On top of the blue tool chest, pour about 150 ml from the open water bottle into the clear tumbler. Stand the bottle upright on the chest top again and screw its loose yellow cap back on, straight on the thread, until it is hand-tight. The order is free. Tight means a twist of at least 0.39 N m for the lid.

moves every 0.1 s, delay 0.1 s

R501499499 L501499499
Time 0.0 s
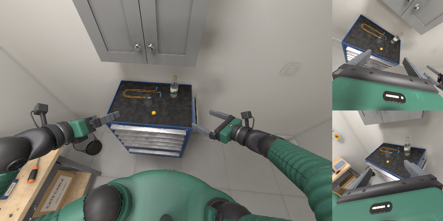C555 R541626329442547567578506563110e550541234 L440607320533560573592461491110e380609218

B505499500
B518496500
L502499502 B533493500
B543491500
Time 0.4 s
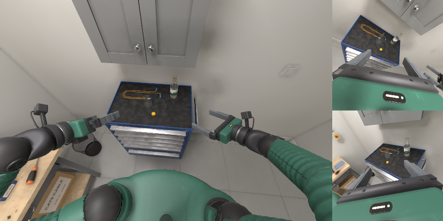C554 R542625329442547567578505563110e552541238 L441607321533560573591460491110e382609221

B546491500
B540492500
B526495500
hold
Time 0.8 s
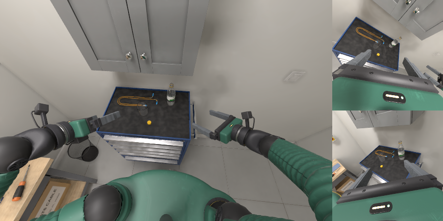C555 R541627327442548566577507563110e549541230 L440608319533561572592461492110e379608214

hold
hold
hold
hold
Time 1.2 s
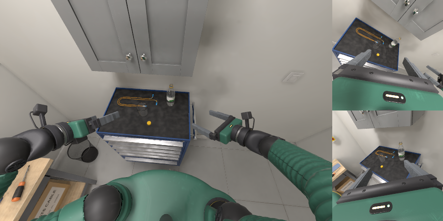C555 R542625329442547567578506563110e551541236 L440607320533560573592461491110e381609220

hold
hold
hold
hold
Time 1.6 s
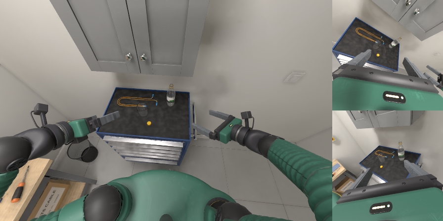C555 R541626328442547566578507563110e550541233 L440607320533561572592461491110e380609217

hold
R498505509500500500478 L504510506497498499460
R496512521 L509523514494496499460
R494520531500499499500 L513535520491494498460
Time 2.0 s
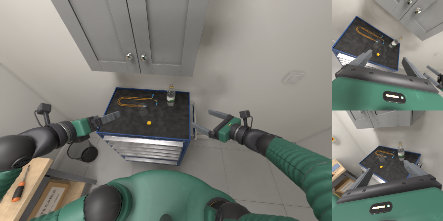C555 R541627331442547567578506563101e551541236 L441610322532562572591460494096e380608219

R493524538 L516542524489492498467
R492526541501499499500 L517546525488491498500
R491527542501499499500 L517547525489490498500
R490527542501499499500 L517548525489490498500
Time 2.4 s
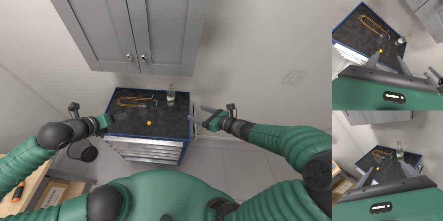C555 R536639348441548565576505565088e559545259 L448631333526573563589457513056e381592230

R490526542 L517547524489490498500
R490526542501500498500 L517547524489489499500
R490526542501499498500 L517547525489489499500
R491527542 L516547525490489499500
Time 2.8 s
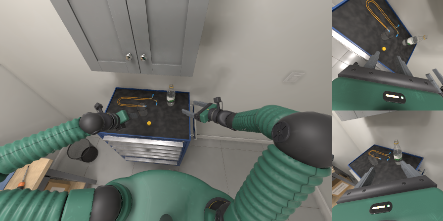C555 R532650366441549565575503566088e562554277 L454651343519583553585459533056e387577254

R490527542500499499500 L516546524490489500500e521496568
R490526542 L516546524490488500500e521508568
R490525541501500498500 L517546524490488500500e522517566
R491524539 L516545524491488501500e524523561
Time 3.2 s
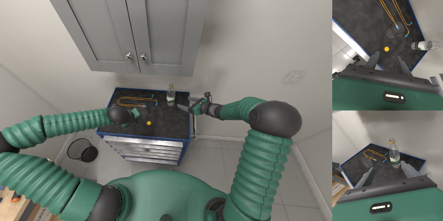C555 R527662384441550564574502567088e562567292 L461672354512590542578465552056e395579281

R491522536501500499500 L515542522491489501500
R493518530501499499500 L513536518492490501500
R494514524 L511529514494492501500
R496510518 L509521510496494501500
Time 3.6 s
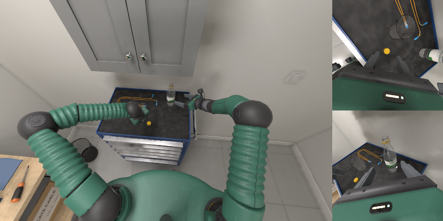C555 R524671397441550563573501568088e561579300 L466688362506594533570473566056e404589299

R497506512 L507515507498496501500
R499502505 L503507502499498500500
L501501500500499500500
R501498499
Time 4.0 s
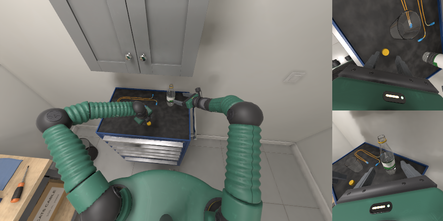C555 R522673401441550563573501568088e561582303 L467692364504595530567475570056e407592303

hold
hold
hold
L501498499
R501497498 L501497498
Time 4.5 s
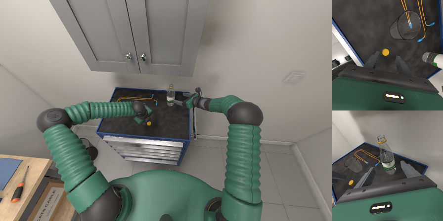C555 R523673401441550563573501568088e561582303 L467692364504595531567475570056e407592303

hold
R501497498 L501497498
R501498498
hold
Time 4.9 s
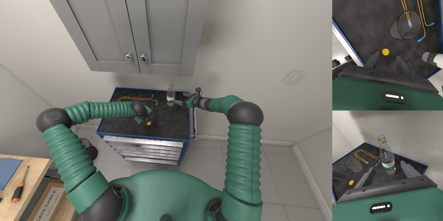C555 R523673401441550563573501568088e561582303 L468692364504595531567475570056e407592303

hold
R495503504 L500504500496500501500
R489509510 L500510502492500501500
R484515517 L501515504488500501500
R481518522500500499500 L501518505486500502500
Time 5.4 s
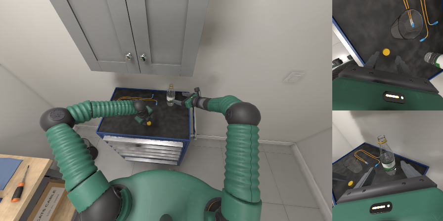C555 R521675403441550563573501568088e560585305 L467694365503597525567479571056e408594306

R479517522 L501518504486500502500
R480513520 L501517502487500502500
R483509517 L501516499490500501500
R485506514501500500500 L501516498494500501500
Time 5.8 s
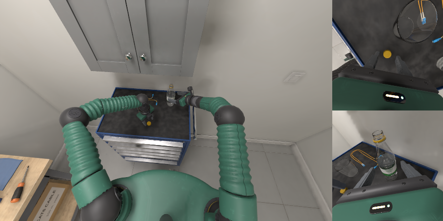C555 R512682412441551563573500568088e555596309 L468702366501600506568495574056e415603312

R489504511 L501515499
R492502507 L501512499
R497500503 L501506498
L501501499
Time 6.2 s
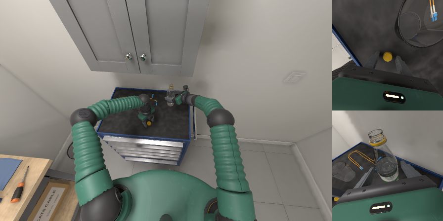C555 R507685417441550563573500569088e551603311 L468709367500600500568500574056e418608315

L500498499500500500500
hold
hold
R500498498500500500496 L501498499500500500496
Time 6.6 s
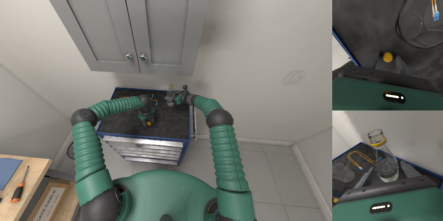C555 R507685418441550563573500568088e551604311 L468709367500600500568500574056e418609315

hold
R501498498500500500496 L501498499500500500496
R501498498500500500496 L501499499500500500496
R501498498501500500496 L501499499500500500496
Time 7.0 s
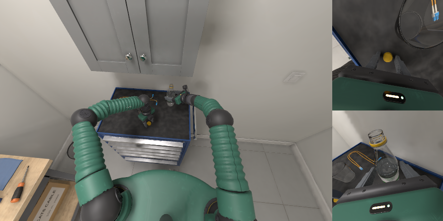C555 R507685418441550563573500568080e551604311 L468709367500600499568500574048e418609315

R501498498501500500496 L501498498501500500496
R501498498500500500496 L501498498501500500496
R501498498500500500496 L500498499500500500496
R501498498500500500496 L500498499500500500496
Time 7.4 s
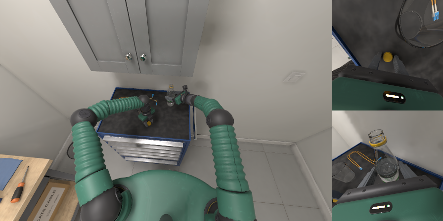C555 R507685418441550563573499568074e551604311 L468709366500600500568500574042e418609315

R501499499500500500496 L501498499500500500496
R501499499500500500496 L501498499500500500496
R500498498500500500496 L501499499500500500496
R500498498500500500496 L501499498500500500496
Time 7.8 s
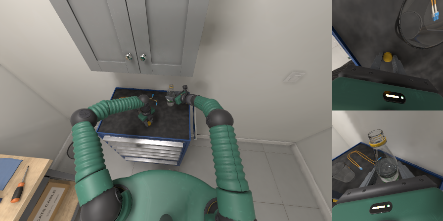C555 R507685418441550563573499568064e551604311 L468709367500600500568500574032e418609315

R500498498500500500496 L501498498500500500496
hold
R501498498500500501496 L500498499500500500496
hold
